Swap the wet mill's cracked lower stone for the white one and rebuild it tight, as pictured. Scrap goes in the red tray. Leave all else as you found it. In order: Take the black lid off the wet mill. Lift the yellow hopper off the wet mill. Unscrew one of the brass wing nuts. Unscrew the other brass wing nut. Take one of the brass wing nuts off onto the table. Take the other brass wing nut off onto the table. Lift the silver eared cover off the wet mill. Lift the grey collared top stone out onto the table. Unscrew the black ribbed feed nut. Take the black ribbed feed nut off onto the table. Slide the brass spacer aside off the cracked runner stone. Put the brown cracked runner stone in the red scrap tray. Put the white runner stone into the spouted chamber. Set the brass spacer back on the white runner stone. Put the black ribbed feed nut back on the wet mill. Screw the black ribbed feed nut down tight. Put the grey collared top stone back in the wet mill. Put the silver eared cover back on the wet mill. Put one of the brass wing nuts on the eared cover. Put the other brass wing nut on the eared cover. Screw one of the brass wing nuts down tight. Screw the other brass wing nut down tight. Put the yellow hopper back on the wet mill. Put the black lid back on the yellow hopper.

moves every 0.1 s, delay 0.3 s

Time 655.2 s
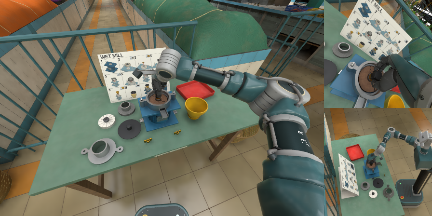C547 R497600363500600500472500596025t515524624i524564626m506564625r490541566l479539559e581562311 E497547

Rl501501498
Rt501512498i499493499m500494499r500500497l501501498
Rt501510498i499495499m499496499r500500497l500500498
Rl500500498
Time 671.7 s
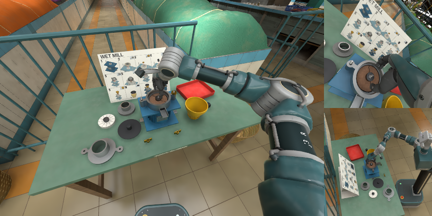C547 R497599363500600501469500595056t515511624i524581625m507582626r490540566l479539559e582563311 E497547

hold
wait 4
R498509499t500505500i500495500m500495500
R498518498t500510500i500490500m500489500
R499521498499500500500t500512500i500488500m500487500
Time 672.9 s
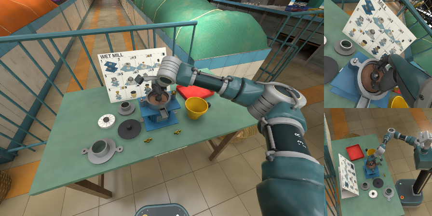C547 R497607363500600500469500595032t515522624i524569625m507569626r490540566l479539559e582567310 E497547

Rt500507498i500498499m499495498
Rt501518495i499492498m499490496r500500497l500500498
Rt502529491i498489496m499486494
Rt503530490i498488496m499486494l501500497
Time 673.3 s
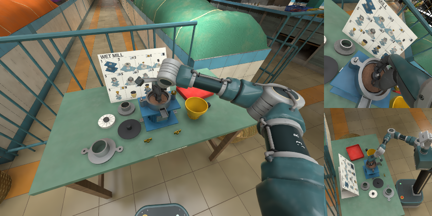C547 R496607363500600500469500595027t515522625i524563626m507565626r490540566l479539559e582567311 E497547

Rt503530490i498487496m500484494r500500497
R500500499l501501498
R500495499500500500500r500500497l500500498
R500488499r499500497l500500498
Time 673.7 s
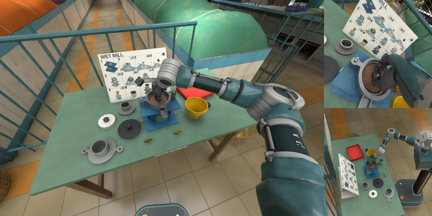C547 R496607363500600500469500595023t515525624i524562625m506565625r491540563l479539557e582567311 E497547

R499482499
R499478498m498484493r500501497l500501498
R499479498
R499478499
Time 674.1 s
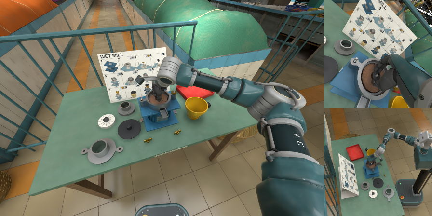C547 R497603363500600500469500595023t516525624i524562625m507565626r490540559l479540554e582566310 E497547

R499478500t502529490r499501498l500501498
R501478501
R510480508500503500500e503488499
R521484517500507500500r500502499
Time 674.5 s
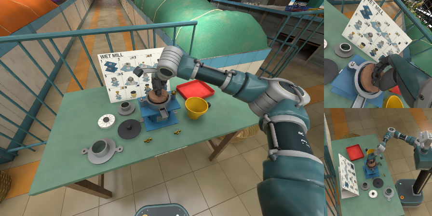C547 R497596363500600500469500595023t516525624i524562625m506565626r490541557l479541552e581562311 E497547

R532490527500510500500
R538496532500511499500
R542501535501511499500
R541504535501511500500
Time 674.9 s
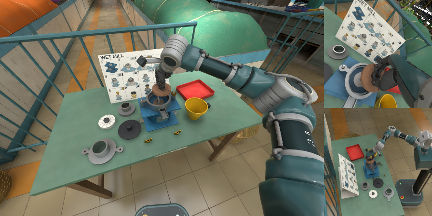C547 R504591369500600499477500597023t516525624i524562625m506565626r490543556l478541551e583560310 E497547

R541508535501511500500e506503497
R541510534500510500500e504501498
R540513533500510499500
R539515533501510499500
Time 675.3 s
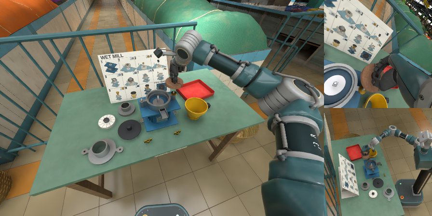C547 R524593386500600500494500600023t516525624i524562625m506565626r490543556l478541551e586560308 E497547

R538519532501510499500
R537522531501509500500
R535526529501509500500
R533531527501509500500
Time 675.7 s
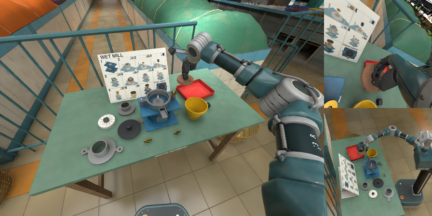C547 R540600400500600499508501600023t516525624i524562625m506565626r490543556l478541551e586562308 E497547

R527536523501507499500t501529490i497487495
R521538518501505499500
R512536510e488513505
R506530504
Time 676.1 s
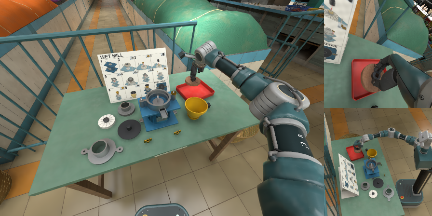C547 R552612411500600499518501598023t516525624i524562625m506565626r490543556l478541551e581567310 E497547

R501521501
R499514499
R498505499
hold
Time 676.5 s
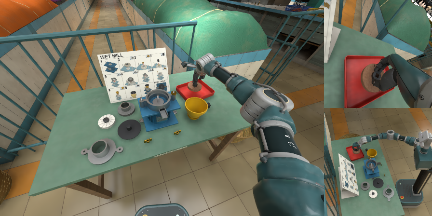C547 R556625414500600500520500598023t515525624i523562625m505565626r490543556l478541551e578572311 E497547

hold
R499498498
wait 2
R499493498
R499492498
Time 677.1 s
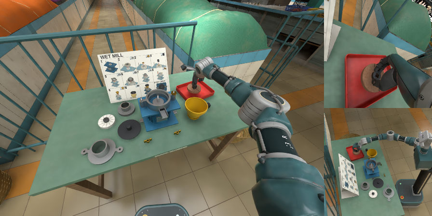C547 R556627414500600500520500598023t515525624i523562625m505565626r490543556l478541551e578573311 E497547

R499503499
R499520499
R499529498
R499526498t501528490i499487495m500483492
R499519498
